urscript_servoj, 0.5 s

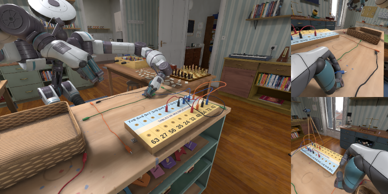R joints 137 64 -91 113 83 -53 64, 765 -192 228, 0 48 -88, 100 0 0, 11, tips 24 36 133, 26 81 135, 9 54 93. L joints 120 59 -100 90 141 -59 -30, 694 219 0, -53 -37 -77, -59 80 2, 0, tips 24 -43 133, 28 -68 136, 9 -54 89. Torso joints 283. Camera 1193 -467 372, -53 74 -41, 82 58 -2
servoj([2.3944, 1.1153, -1.5831, 1.9678, 1.4525, -0.9318, 1.1086]) # right
rq_move(231) # right
set_thumb([0.024, 0.036, 0.133]) # right
set_index([0.026, 0.081, 0.135]) # right
set_middle([0.009, 0.054, 0.093]) # right
servoj([2.0954, 1.0236, -1.7442, 1.5743, 2.4557, -1.0323, -0.5198]) # left
rq_move(255) # left
set_thumb([0.024, -0.043, 0.133]) # left
set_index([0.028, -0.068, 0.136]) # left
set_middle([0.009, -0.054, 0.089]) # left
set_torso([0.283])

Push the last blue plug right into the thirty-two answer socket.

servoj([2.3941, 1.1149, -1.5833, 1.9670, 1.4528, -0.9316, 1.1082]) # right
rq_move(230) # right
servoj([2.0944, 1.0222, -1.7448, 1.5719, 2.4568, -1.0339, -0.5192]) # left
set_thumb([0.026, -0.053, 0.128]) # left
set_index([0.030, -0.059, 0.131]) # left
set_middle([0.009, -0.054, 0.083]) # left
